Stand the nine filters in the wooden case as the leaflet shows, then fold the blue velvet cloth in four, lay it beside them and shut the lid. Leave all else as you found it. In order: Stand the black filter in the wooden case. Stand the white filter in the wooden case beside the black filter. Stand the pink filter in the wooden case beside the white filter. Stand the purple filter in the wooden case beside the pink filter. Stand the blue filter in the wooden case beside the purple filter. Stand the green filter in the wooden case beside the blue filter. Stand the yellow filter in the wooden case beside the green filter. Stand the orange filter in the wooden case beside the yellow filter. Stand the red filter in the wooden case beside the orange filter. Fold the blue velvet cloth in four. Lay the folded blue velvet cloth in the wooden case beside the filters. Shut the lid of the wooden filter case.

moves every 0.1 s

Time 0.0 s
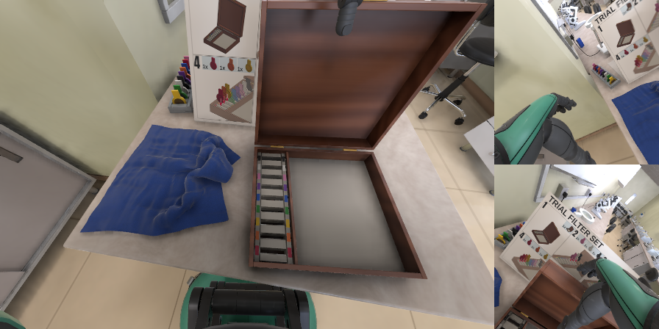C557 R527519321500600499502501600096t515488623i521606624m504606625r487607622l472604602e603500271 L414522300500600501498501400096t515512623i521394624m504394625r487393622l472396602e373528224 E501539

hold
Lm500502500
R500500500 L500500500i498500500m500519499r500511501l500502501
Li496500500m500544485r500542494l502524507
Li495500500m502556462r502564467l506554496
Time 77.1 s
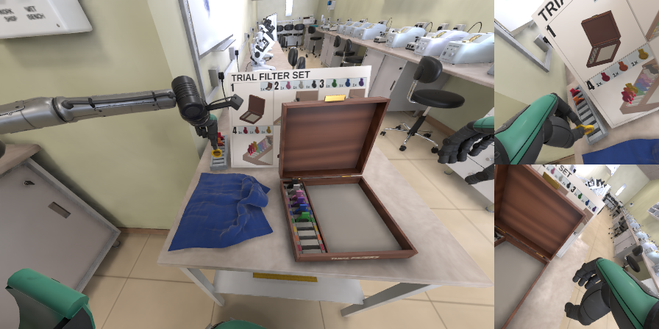C541 R602564312500600500504500600040t515519624i521574625m504574625r488575622l472577609e627539210 L471577367500600500509500400000t515461624i516444626m506457570r490459562l479461556e400522296 E517531

L533485466500501500500e510489505
L540495459
L542501456
L542501456499501500500
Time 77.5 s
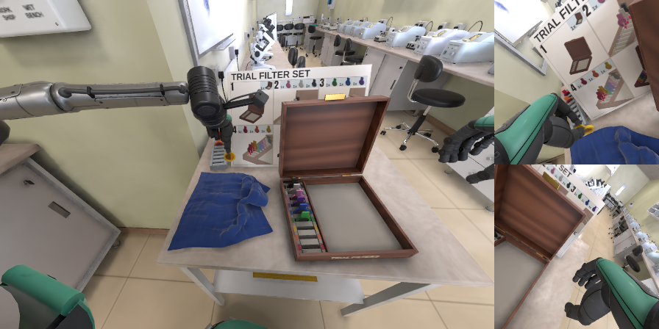C542 R602564312500600500504500600040t515519624i521574625m504574625r488575622l472577609e626539210 L485573351500600501508501400000t515461624i516444626m506457570r490459562l479461556e405517299 E517531

L542500457499502500500e528488514
L542501457e533486514
L542500457500501500500e537486514
L542501456500501500500e541490514
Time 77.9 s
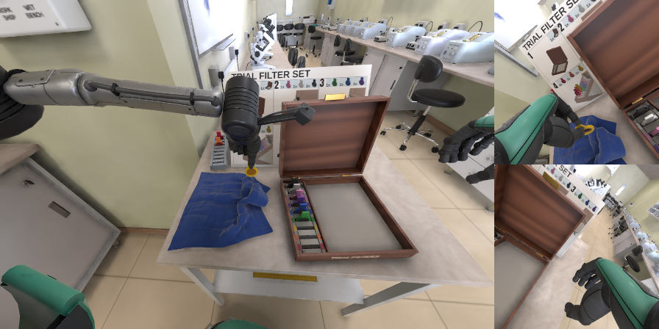C542 R602564312500600500504500600040t515519624i521574625m504574625r488575622l472577609e626539210 L501574334500600500506500400000t515461624i516444626m506457570r490459562l479461556e418513305 E517531

L542500456500502499500e544489511
L542502456e548492510
L542501457e550491507
L539504459499501500500e551494504
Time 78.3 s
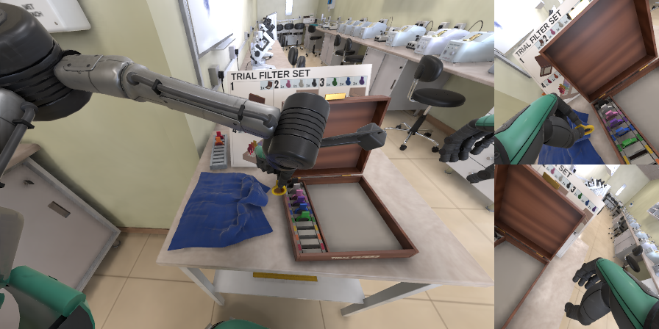C542 R602564312500600500504500600040t515519624i521574625m504574625r488575622l472577609e626539210 L518574317501600501504501400000t515461624i516444626m506457570r490459562l479461556e437509309 E517531

L536505463
L530505469500502500500
L521503478
L512502486
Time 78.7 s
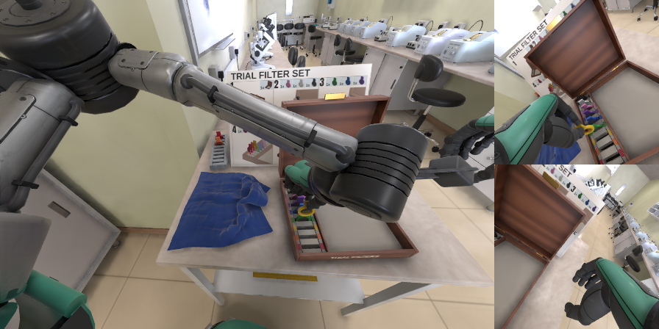C542 R602564312500600500504500600040t515519624i521574625m504574625r488575622l472577609e626539210 L530576304500600501502501400000t515461624i516444626m506457570r490459562l479461556e454508309 E517531

hold
hold
L500500501
hold
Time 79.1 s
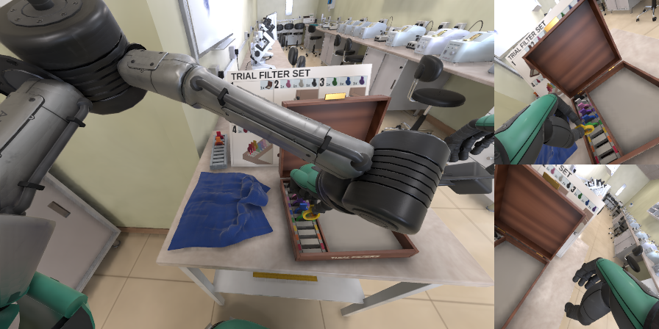C542 R602564312500600500504500600040t515519624i521574625m504574625r488575622l472577609e626539210 L532576303500600500502500400000t515461624i516444626m506457570r490459562l479461556e456508308 E517531

L500501500
L500506499500499501500
L500514499501498503500
L501519499502498503500
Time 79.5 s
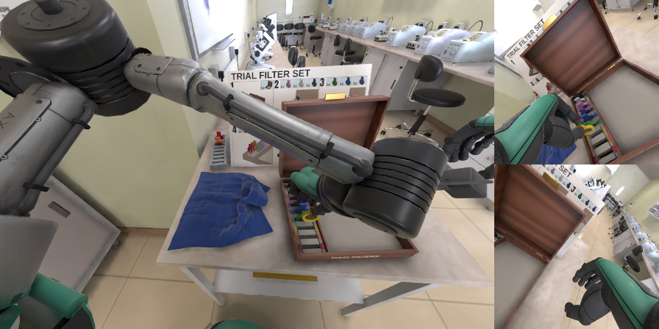C542 R602564312500600500504500600040t515519624i521574625m504574625r488575622l472577609e626539210 L532579303498600501504501400000t515461624i516444626m506457570r490459562l479461556e458509309 E517531

L501521499502498503500
L501518499e511506500
L500514499e507503500
L499511500
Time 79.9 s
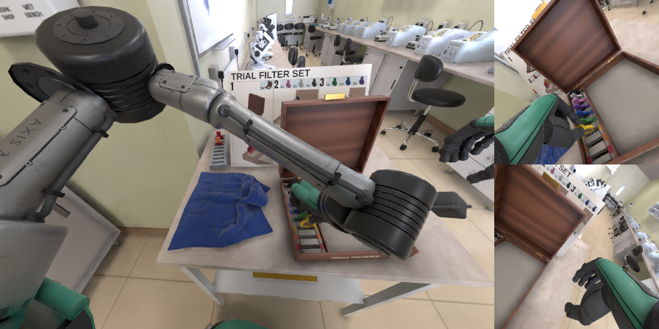C542 R602564312500600500504500600040t515519624i521574625m504574625r488575622l472577609e626539210 L532586302496600502505503400000t515461624i516444626m506457570r490459562l479461556e462512309 E517531

L499511500
L500511500
L500510499
hold
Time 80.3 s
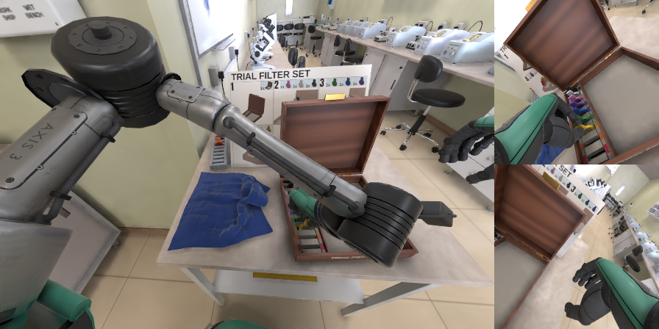C542 R602564312500600500504500600040t515519624i521574625m504574625r488575622l472577609e626539210 L532591302496600502505502400000t515461624i516444626m506457570r490459562l479461556e463514309 E517531

L500502500
L500500500
hold
hold
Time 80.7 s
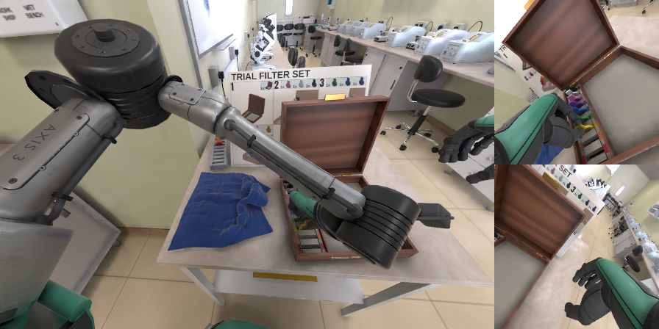C542 R602564312500600500504500600040t515519624i521574625m504574625r488575622l472577609e626539210 L532591302496600502505503400000t515460624i516444626m506457570r490459562l479461556e463514309 E517531

Lt500498499i500502499
Lt500501500i500501500
Li500499500
Lt500502500i500498500
Lt500502500i500497500
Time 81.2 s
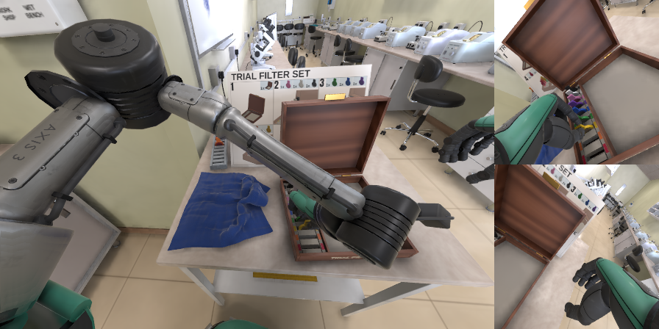C542 R602564312500600500504500600040t515519624i521574625m504574625r488575622l472577609e626539210 L532591302496600502505503400000t515462624i516443626m506457570r490459562l479461556e463514309 E517531

Lt500503500
Lm500500501r500500501l500500501
Lm500500502r500500502l500500502
L500495500t500501500
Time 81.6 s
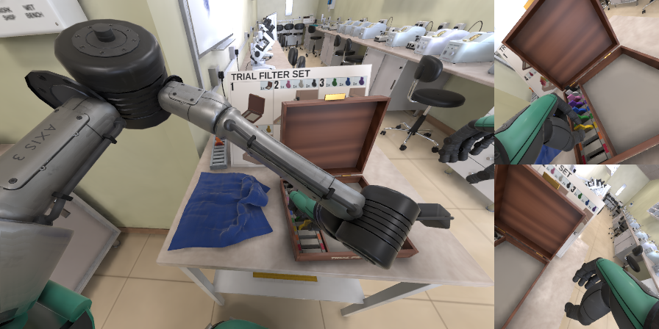C542 R602564312500600500504500600040t515519624i521574625m504574625r488575622l472577609e626539210 L532591302496600502505503400001t515465624i516441626m506457571r490460564l479461558e463514309 E517531

L500488500m500500502r500500502l500500502
L497480503m500500502r500500502
L492475508m500500502
L483479518l500500501e473488500
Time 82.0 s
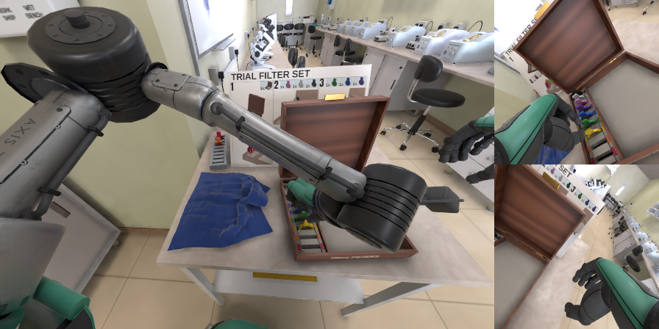C542 R602564312500600500504500600040t515519624i521574625m504574625r488575622l472577609e626539210 L530583304496600502505503400002t515465624i516441626m506457574r490460566l479461559e460511309 E517531

L473488530e460492502
L465497539e452498502
L461500542499499499500e449503500
L461501542
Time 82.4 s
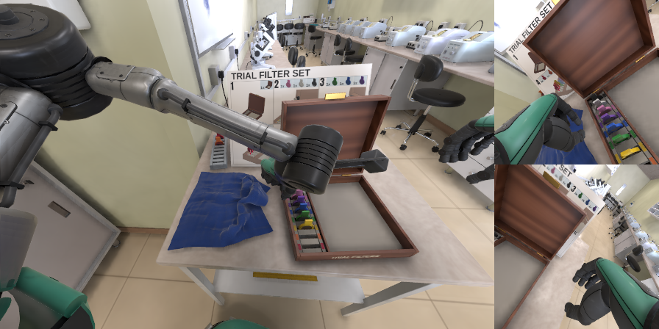C542 R602564312500600500504500600040t515519624i521574625m504574625r488575622l472577609e626539210 L517582319497600501506502400002t515465624i516441626m506457574r490460566l479461560e442510310 E517531

L461499542
L460501541
L460500541e455507489
L460499541500499500500e458507487
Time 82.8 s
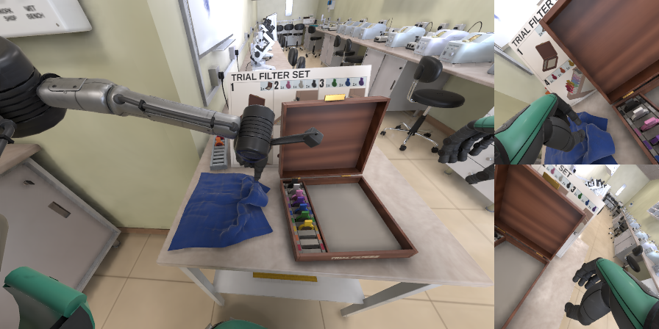C542 R602564312500600500504500600040t515519624i521574625m504574625r488575622l472577609e626539210 L501582336497600501506501400002t515465624i516441626m506457574r490460566l479461560e423514307 E517531

L460499542500499499500e464508486
L461500543e469510487
L462500543e474510488
L464499544e480508490
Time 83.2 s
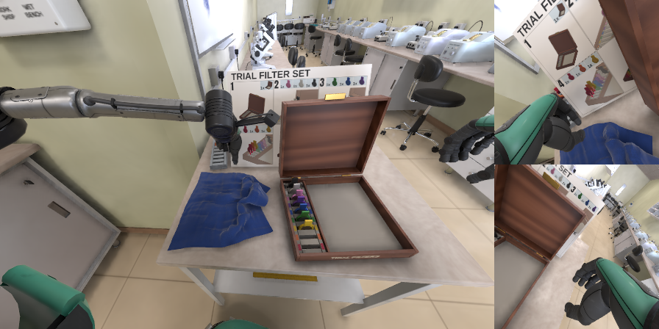C542 R602564312500600500504500600040t515519624i521574625m504574625r488575622l472577609e626539210 L485582353498600501507501400002t515465624i516441626m506457574r490460566l479461560e409517301 E517531

L466500545500499499500e486508493
L468500547e491507496
L470501549e498505500
L474500551
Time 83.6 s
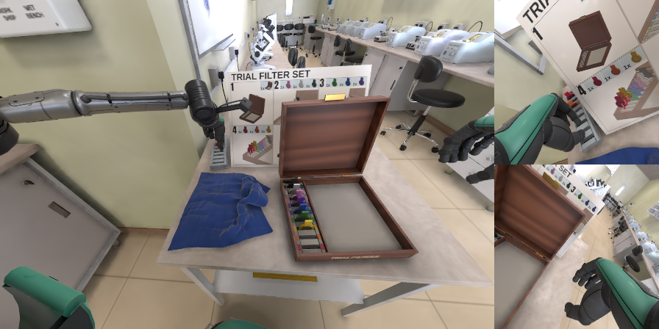C542 R602564312500600500504500600040t515519624i521574625m504574625r488575622l472577609e626539210 L473582373499600500508500400002t515465624i516441626m506457574r490460566l479461560e405519299 E517531

L479499553500499499500
L484500551
L488502546
L493506535
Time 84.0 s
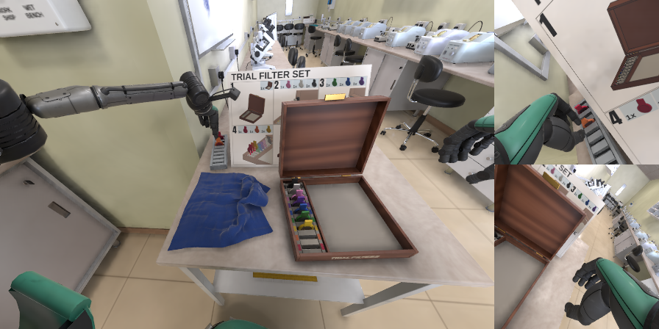C542 R602564312500600500504500600040t515519624i521574625m504574625r488575622l472577609e626539210 L466582392500600499508499400002t515465624i516441626m506457574r490460566l479461560e411522304 E517531

L497510522
L500510510
L501506503
hold
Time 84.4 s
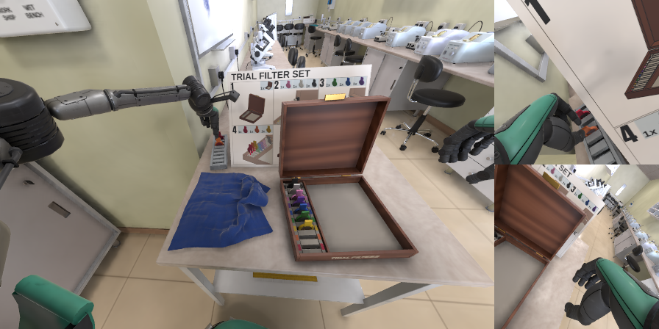C542 R602564312500600500504500600040t515519624i521574625m504574625r488575622l472577609e626539210 L466586396500600500509500400002t515465624i516441626m506457574r490460566l479461560e414524306 E517531

hold
L500499500
L500500500
L500504500
L501510499e502500501
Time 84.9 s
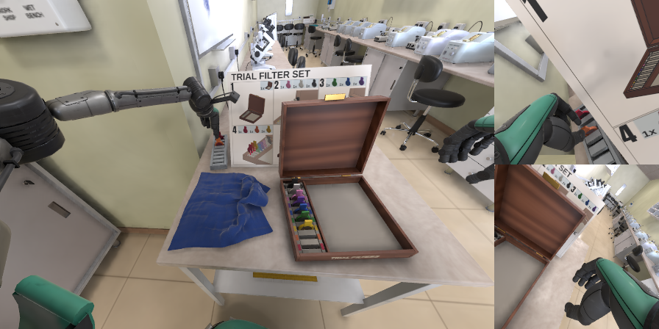C542 R602564312500600500504500600040t515519624i521574625m504574625r488575622l472577609e626539210 L466587396500600500509500400002t515465624i516441626m506457574r490460566l479461560e415524306 E517531

L501512499
L501509499
L500505500
hold
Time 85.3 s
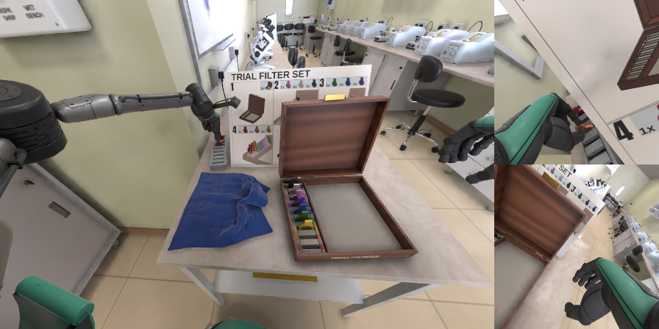C542 R602564312500600500504500600040t515519624i521574625m504574625r488575622l472577609e626539210 L466590396500600500509500400002t515465624i516441626m506457574r490460566l479461560e415525306 E517531

L500500500
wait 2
Lt500495500i500506500
hold
Lt500495500i500507500
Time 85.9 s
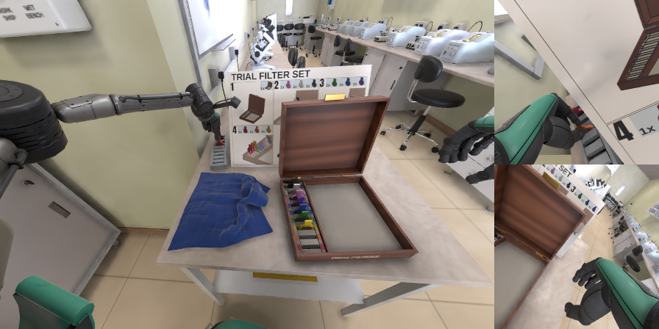C542 R602564312500600500504500600040t515519624i521574625m504574625r488575622l472577609e626539210 L466590396500600500509500400000t515462625i516444626m506457574r490460566l479461560e415525307 E517531

Lt500498500
Lt501496499i501506498m500500499r500500499l500500499
Lm500500497r500500498l500500498
Li501503499r500500497
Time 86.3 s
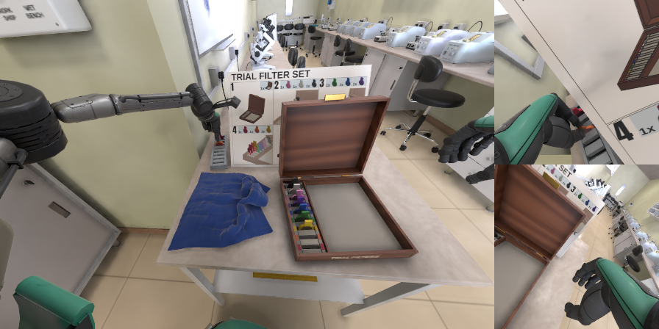C542 R602564312500600500504500600040t515519624i521574625m504574625r488575622l472577609e626539210 L466590396500600500509500400000t515464625i517448626m506457572r490460565l478461558e415525307 E517531

Lm500500497l501500498
L500496500
L500490500t500494498i500501499r499499498l500499498
L500481500
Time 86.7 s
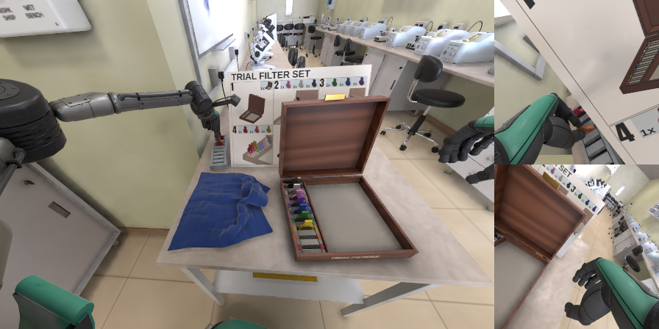C542 R602564312500600500504500600040t515519624i521574625m504574625r488575622l472577609e626539210 L466588396500600500509500400000t515464625i517448626m506457570r490459562l479460556e415524306 E517531

L500475500
L501468496
L504463488e494485494
L509467475e490484489
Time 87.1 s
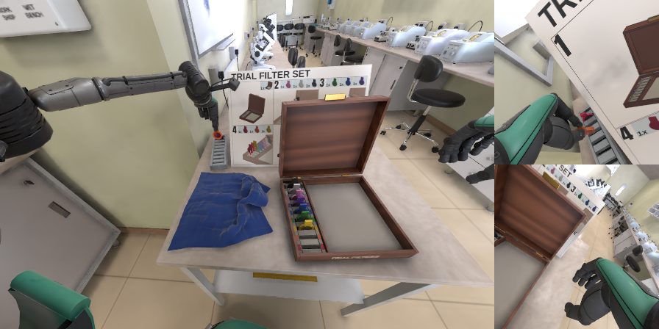C542 R602564312500600500504500600040t515519624i521574625m504574625r488575622l472577609e626539210 L467575393500600500509500400000t515464625i517448626m506457570r490459561l478460556e413520304 E517531

L515482460e484488487
L520495450e484493488
L523501447499501500500e487495490
L525501449
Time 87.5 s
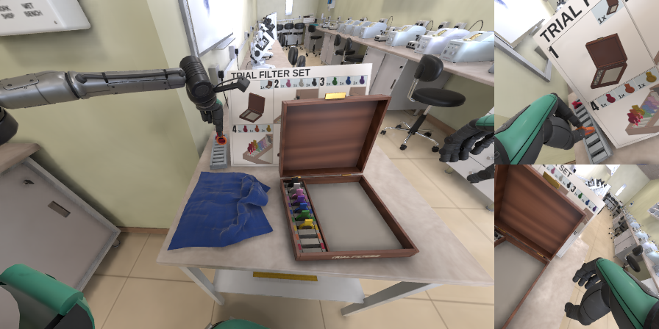C542 R602563312500600500504500600040t515519624i521574625m504574625r488575622l472577609e626539210 L475572374500600501508501400000t515464625i517448626m506457570r490459561l478460556e408516300 E517531

L528500449499501500500
L530500450
L532501451499501500500
L534501452e513489505
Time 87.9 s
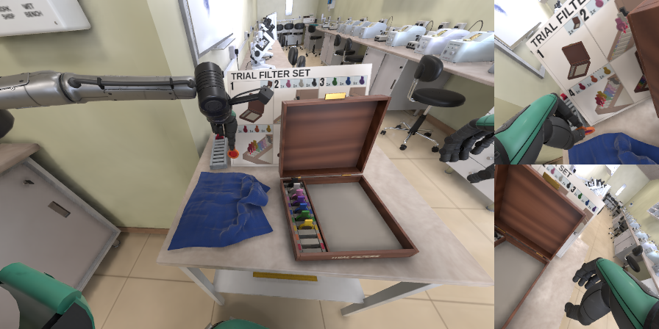C542 R602563312500600500504500600040t515519624i521574625m504574625r488575622l472577609e626539210 L487572355500600501507500400000t515464625i517448626m506457570r490459561l478460556e408515300 E517531

L535501453499501500500e519487507
L535501454499501500500e523489509
L536501454499501500500e528489510
L537501455e532490511
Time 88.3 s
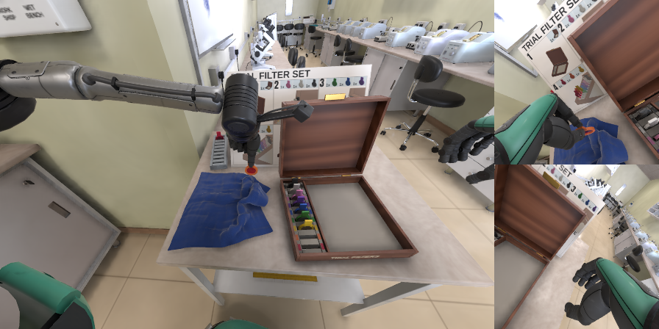C542 R602564312500600500504500600040t515519624i521574625m504574625r488575622l472577609e626539210 L501573336500600500506500400000t515464625i517448626m506457570r490459561l478460556e417510303 E517531

L537500456500501500500e536489510
L536501456e540488508
L536501455500502500500
L536501455
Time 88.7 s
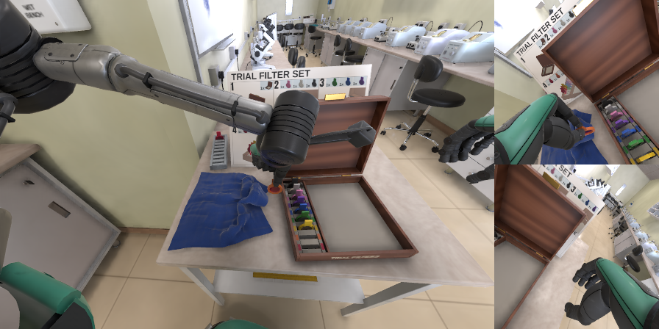C542 R602564312500600500504500600040t515519624i521574625m504574625r488575622l472577609e626539210 L516574318500600501504501400000t515464625i517448626m506457570r490459561l478460556e433505306 E517531

L536503454
L534504457499501499500e547495500
L530504461e542495497
L523503469
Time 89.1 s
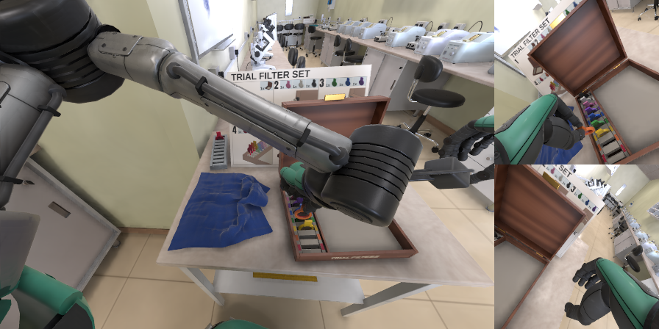C542 R602564312500600500504500600040t515519624i521574625m504574625r488575622l472577609e626539210 L529575302500600500503500400000t515464625i517448626m506457570r490459561l478460556e451503307 E517531

L516503477
L510501487
L504500494
hold
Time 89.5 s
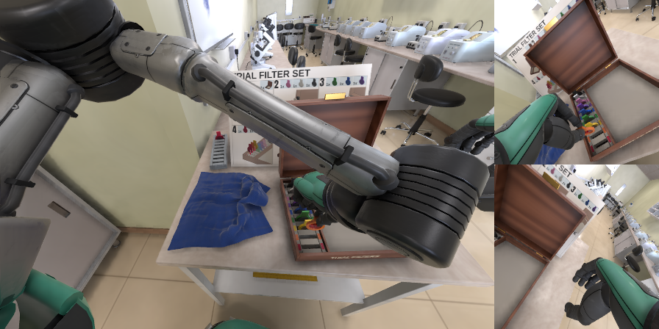C542 R602564312500600500504500600040t515519624i521574625m504574625r488575622l472577609e626539210 L532576297500600500503500400000t515464625i517448626m506457570r490459561l478460556e459503306 E517531

hold
L500500500500501500500
hold
hold
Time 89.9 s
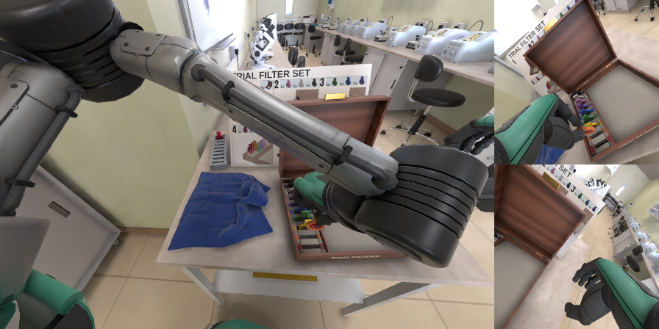C542 R602564312500600500504500600040t515519624i521574625m504574625r488575622l472577609e626539210 L532576297500600500502500400000t515464625i517448626m506457570r490459561l478460556e459503306 E517531

L499507501500495501500
L499514502499491502500
L499520501499491503500
L500520501499495502500
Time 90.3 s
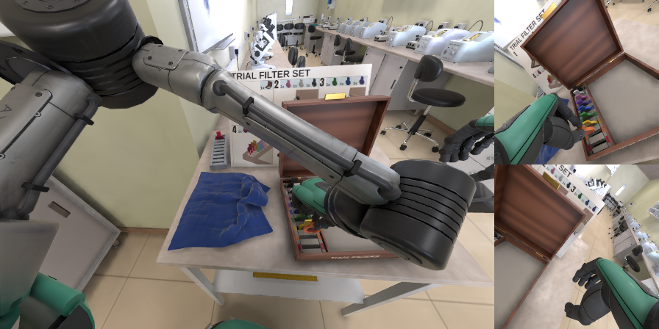C542 R602564312500600500504500600040t515519624i521574625m504574625r488575622l472577609e626539210 L532582297498600499512499401000t515464625i517448626m506457570r490459561l478460556e462506306 E517531

L500518500
L499514500500499500500
L499511499
L500511500
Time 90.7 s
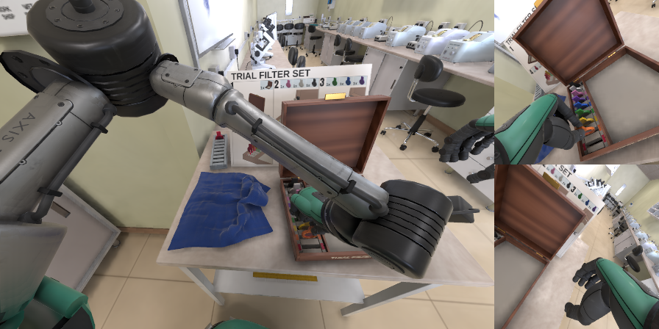C542 R602564312500600500504500600040t515519624i521574625m504574625r488575622l472577609e626539210 L532587297497600498513499401000t515464625i517448626m506457570r490459561l478460556e465509307 E517531

L500511500e503501500
L500509500
L500505500
hold
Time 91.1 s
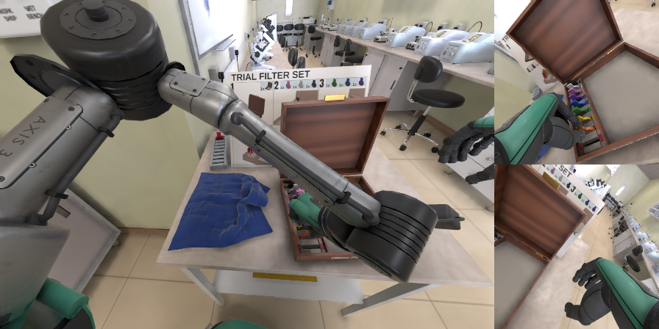C542 R602564312500600500504500600040t515519624i521574625m504574625r488575622l472577609e626539210 L532591298497600499513499401000t515464625i517448626m506457570r490459561l478460556e466510307 E517531

hold
hold
Lt501497499
Lt500499500i500499500
Lt500501500
